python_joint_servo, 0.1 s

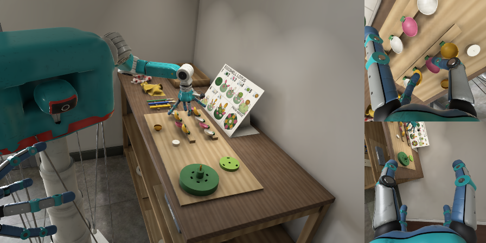R joints 79 70 -82 87 -3 60 154, 490 -176 429, -7 97 -24, 92 15 37, 126, tips 0 -73 123, 72 0 123, 0 72 123, -72 0 123. L joints -47 40 44 116 -125 89 -52, 82 642 130, 6 13 -99, 88 -47 0, 38, tips 0 26 123, 96 0 109, 0 -26 123, -96 0 109. Torso joints 602. Base. Camera 863 -262 769, -58 64 -51, 71 70 8
right.servo_j([1.378, 1.225, -1.423, 1.521, -0.047, 1.049, 2.686])
right.gripper.move(0.126)
right.move_thumb(0.000, -0.073, 0.123)
right.move_index(0.072, 0.000, 0.123)
right.move_middle(0.000, 0.072, 0.123)
right.move_ring(-0.072, 0.000, 0.123)
left.servo_j([-0.821, 0.696, 0.774, 2.021, -2.181, 1.549, -0.911])
left.gripper.move(0.038)
left.move_thumb(0.000, 0.026, 0.123)
left.move_index(0.096, 0.000, 0.109)
left.move_middle(0.000, -0.026, 0.123)
left.move_ring(-0.096, 0.000, 0.109)
torso.move(0.602)
base.move(0.000, 0.000, 0.000)

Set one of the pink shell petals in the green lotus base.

left.servo_j([-0.808, 0.654, 0.705, 1.969, -2.243, 1.472, -0.934])
